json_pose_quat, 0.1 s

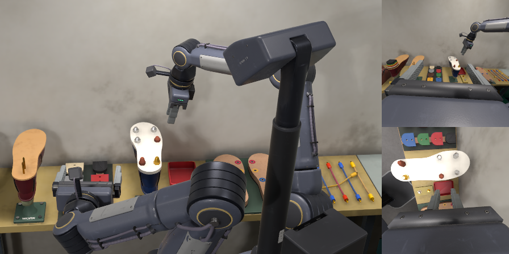R 583 -180 256, 24 6 -97, 84 -50 18, 27. L 321 224 373, 81 -58 -7, -59 -81 2, 110. Base. Camera -707 751 1207, 67 -52 -53, -60 -80 4
{"right": {"position": [0.583, -0.180, 0.256], "rotation": [0.035, 0.859, 0.497, 0.119], "gripper": 0.027}, "left": {"position": [0.321, 0.224, 0.373], "rotation": [0.215, 0.698, -0.220, 0.646], "gripper": 0.110}, "base": [0.000, 0.000, 0.000]}

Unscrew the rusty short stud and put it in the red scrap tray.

{"right": {"position": [0.598, -0.157, 0.235], "rotation": [0.010, 0.865, 0.500, 0.033]}}
